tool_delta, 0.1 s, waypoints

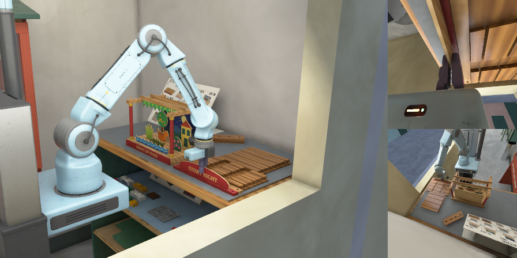R 42 549 1353, 0 100 0, 76 0 65, 3. Camera 603, 0 28 96, 100 -1 0

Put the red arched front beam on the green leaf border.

R500500456499499500497
